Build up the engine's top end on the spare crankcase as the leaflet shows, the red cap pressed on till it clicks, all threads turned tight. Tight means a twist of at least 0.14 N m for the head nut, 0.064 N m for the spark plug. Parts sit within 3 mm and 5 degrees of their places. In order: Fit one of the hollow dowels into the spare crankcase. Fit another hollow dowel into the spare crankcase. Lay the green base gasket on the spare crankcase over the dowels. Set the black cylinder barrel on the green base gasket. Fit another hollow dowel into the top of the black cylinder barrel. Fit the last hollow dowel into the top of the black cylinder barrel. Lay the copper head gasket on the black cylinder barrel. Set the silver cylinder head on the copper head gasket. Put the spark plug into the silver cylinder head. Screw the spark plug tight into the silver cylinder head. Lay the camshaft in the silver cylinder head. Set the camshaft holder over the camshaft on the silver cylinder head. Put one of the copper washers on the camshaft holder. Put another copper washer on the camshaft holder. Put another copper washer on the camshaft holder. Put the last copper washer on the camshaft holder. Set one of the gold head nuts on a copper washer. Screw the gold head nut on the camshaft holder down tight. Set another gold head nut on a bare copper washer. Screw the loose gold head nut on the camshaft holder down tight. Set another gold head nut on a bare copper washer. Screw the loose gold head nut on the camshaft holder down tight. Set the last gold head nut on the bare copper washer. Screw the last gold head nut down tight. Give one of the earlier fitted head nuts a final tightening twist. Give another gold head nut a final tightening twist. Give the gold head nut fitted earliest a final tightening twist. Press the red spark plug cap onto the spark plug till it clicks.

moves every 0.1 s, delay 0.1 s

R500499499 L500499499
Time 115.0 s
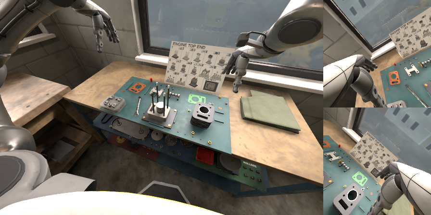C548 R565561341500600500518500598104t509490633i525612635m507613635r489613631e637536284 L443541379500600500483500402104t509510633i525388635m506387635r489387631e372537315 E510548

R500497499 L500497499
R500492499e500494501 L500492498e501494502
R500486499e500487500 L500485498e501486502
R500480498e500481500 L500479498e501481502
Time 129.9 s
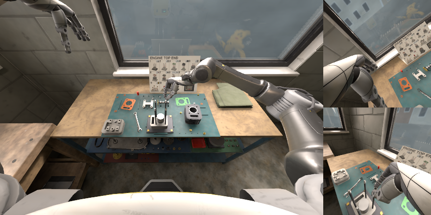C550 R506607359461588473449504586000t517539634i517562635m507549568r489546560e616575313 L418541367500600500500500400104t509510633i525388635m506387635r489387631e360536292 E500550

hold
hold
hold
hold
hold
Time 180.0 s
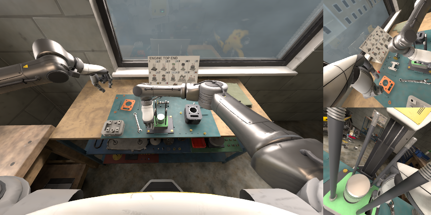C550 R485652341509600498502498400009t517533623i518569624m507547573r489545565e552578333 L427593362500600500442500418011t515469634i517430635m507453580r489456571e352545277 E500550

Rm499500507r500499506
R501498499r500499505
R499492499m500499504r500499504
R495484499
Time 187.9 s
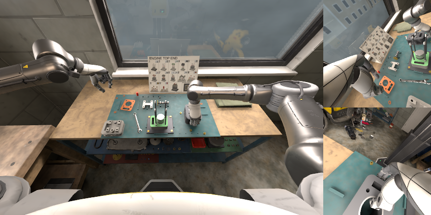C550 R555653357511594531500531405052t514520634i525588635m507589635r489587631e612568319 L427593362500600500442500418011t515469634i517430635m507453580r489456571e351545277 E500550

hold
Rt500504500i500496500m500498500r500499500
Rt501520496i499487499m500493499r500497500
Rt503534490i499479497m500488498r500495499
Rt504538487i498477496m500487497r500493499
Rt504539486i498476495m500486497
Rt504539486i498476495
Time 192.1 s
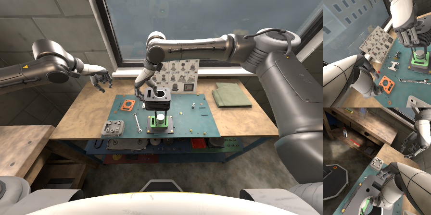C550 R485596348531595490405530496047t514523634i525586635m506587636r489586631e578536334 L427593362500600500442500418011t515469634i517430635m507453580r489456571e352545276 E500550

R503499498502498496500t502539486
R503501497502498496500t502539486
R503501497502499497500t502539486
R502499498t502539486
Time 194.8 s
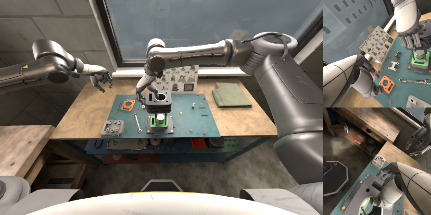C550 R486602347533594494406533495047t514523634i526586635m507587636r489586631e579538335 L427593362500600500442500418011t515469634i517430635m507453580r489456571e351545276 E500550

R501503498t502539486i497475495
R501510498t502539486e497506501
R501515498t502539486e498510501
R501519498t502539486e498512501
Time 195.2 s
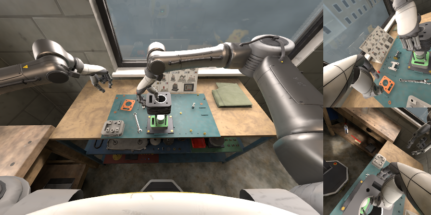C550 R486607347533594494406533495047t514523634i524587635m507587636r489586631e579542335 L427593362500600500442500418011t515469634i517430635m507453580r489456571e352545276 E500550

R501519498t502539486e497511501
R501520498t502539486e497514501
R501520498t502539486e496513501
R501520498t502538486e495511501
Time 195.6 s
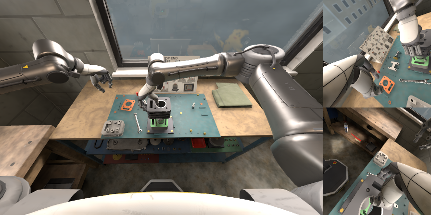C550 R486618347533594494406533495047t514523634i524587635m507587636r489586631e578548335 L427593362500600500443500418011t515469634i517430635m507453580r489456571e352545276 E500550

R501520498t502539486e497512500
R501517498t501538486e497513500
R501512498t501538486e497509500
R501507497t501538486e495503501
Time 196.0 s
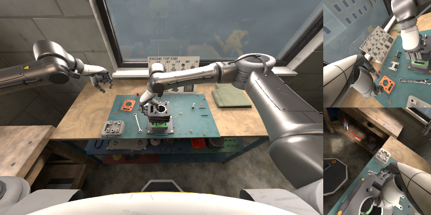C550 R486627347533594494406533495047t514523634i524587635m507587636r489586631e578554335 L427593362500600500442500418011t515469634i517430635m507453580r489456571e352545276 E500550

R501500498t501538486e496497501
Rt501538486e497498501
Rt501538486
Rt501538486
R501496498t501538486
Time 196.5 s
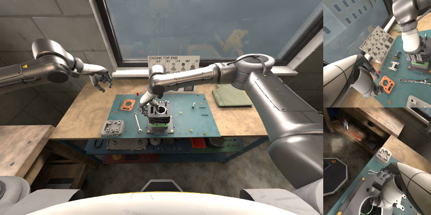C550 R486627347533594494406533495047t514523634i524587635m507587636r489586631e578554335 L427593362500600500442500418011t515469634i517430635m507453580r489456571e352545276 E500550

R501498498t501538486
R501500498t501538486
R501501498t501538486
R501501498t501538486
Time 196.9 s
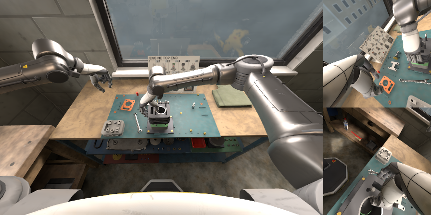C550 R486629347533594494406533495047t514523634i524587635m507587636r489586631e577555335 L427593362500600500442500418011t515469634i517430635m507453580r489456571e352545276 E500550

R501501498t501538486
R501501498t501538486
R501501498t501538486i499475495
R501501498t501538486
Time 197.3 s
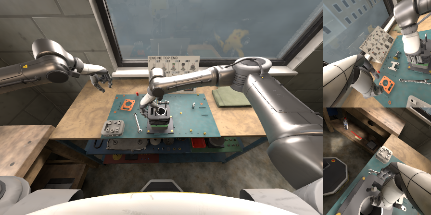C550 R486632347533594494406533495047t514523634i525587635m507587636r489586631e577556335 L427593362500600500442500418011t515469634i517430635m507453580r489456571e352545276 E500550

R501501498t501538486
R501501498t500538486r500494500
R501501498t500538486
R501501498t500538486m500485496
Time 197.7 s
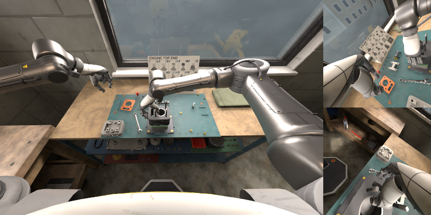C550 R486634347533594494406533495047t514523634i525587635m507587636r489586631e577558335 L427593362500600500442500418011t515469634i517430635m507453580r489456571e352545276 E500550

R501501498t500538486
R501501498t500538486
R501501498t500538486
R501501498t500538486e497502500
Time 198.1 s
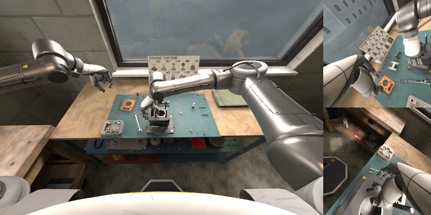C550 R486636347533594494406533495047t514523634i525587635m507587636r489586632e577560335 L427593362500600500442500418011t515469634i517430635m507453580r489456571e352545276 E500550

R501501498t500538486e497502500
R501502498t500538486e497501500
R501502498t500538486e495500501
R501501498t500538486e495499501
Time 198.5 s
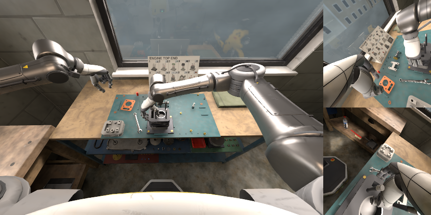C550 R486639347533594494406533495047t514523634i525587635m507587636r489586632e577562334 L427593362500600500442500418011t515469634i517430635m507453580r489456571e352545276 E500550

R501500498t500538486e495499501
R501500498t500538486e497501500
R501502498t500538486e497502500
R501495499t500539486m499486497
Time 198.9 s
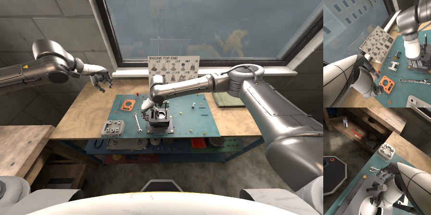C550 R486640348533594494406532495047t514523634i526586635m507587635r489586632e576563335 L427593362500600500442500418011t515469634i517430635m507453580r489456571e351545277 E500550

R501495498t501539486r500494499
Rt500539486
Rt501539486
Rt501539486
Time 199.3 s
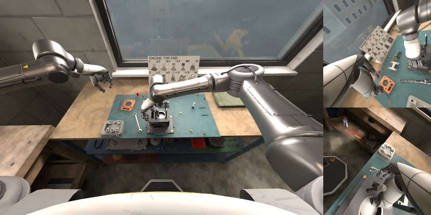C550 R486640347533594494406533495047t514523634i525586635m507587635r489586631e576562334 L427593362500600500442500418011t515469634i517430635m507453580r489456571e352545276 E500550

Rt500539486
R502499498500500500500t500535488i498478496m500487497
Rt499517496i499490499m500494499r500497500
Rt500499500i500501500m500501500r500501500
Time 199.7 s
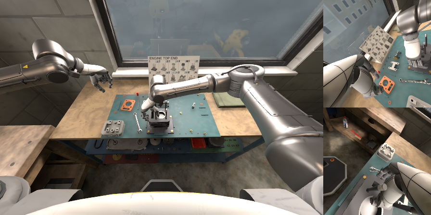C550 R486640348532595494405531495048t514523634i525587635m507587636r489586631e577563334 L427593362500600500442500418011t515469634i517430635m507453580r489456571e352545276 E500550

hold
Rt500499500m500501500r500501500
Ri500501500r500501500
Rt500499500i500501500m500501500r500502500
